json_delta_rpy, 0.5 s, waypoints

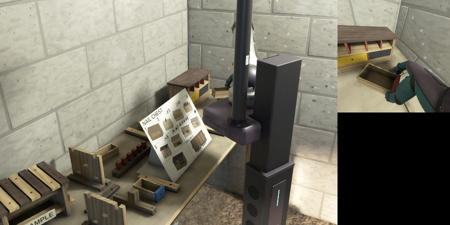R 563 -376 120, 15 38 -91, 94 -35 1, 54, tips 15 12 124, 24 81 125, 7 81 125, -10 42 56, -22 42 51. Base. Camera -926 1011 930, 76 -49 -43, -55 -83 -3

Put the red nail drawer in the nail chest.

{"arm": {"position": {"x": 43.7, "y": 27.0, "z": 24.7}, "rotation": {"roll": 4.9, "pitch": -1.5, "yaw": -40.5}, "grip": 0.40, "thumb": {"thumb_x": 1.5, "thumb_y": 12.1, "thumb_z": -1.0}, "index": {"index_x": -1.2, "index_y": -6.3, "index_z": 0.1}, "middle": {"middle_x": -0.3, "middle_y": -5.0, "middle_z": -0.8}, "ring": {"ring_x": -0.1, "ring_y": 0.6, "ring_z": -0.6}, "little": {"little_x": 0.7, "little_y": -0.8, "little_z": 0.6}}, "base": {"forward": 0.0, "left": -0.2, "turn_left": 0.0}}
